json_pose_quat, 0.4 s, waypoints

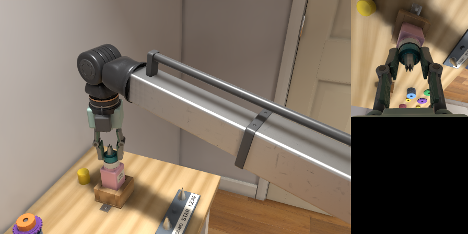R 917 -176 963, 0 0 -100, -92 -40 0, 33. Base. Camera 533 348 1449, 33 -79 -52, -92 -39 1
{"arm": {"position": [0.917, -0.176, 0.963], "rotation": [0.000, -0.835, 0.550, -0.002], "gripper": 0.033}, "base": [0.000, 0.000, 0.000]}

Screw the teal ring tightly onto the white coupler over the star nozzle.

{"arm": {"position": [0.917, -0.176, 0.961], "rotation": [0.001, -0.427, 0.904, 0.001], "gripper": 0.027}}
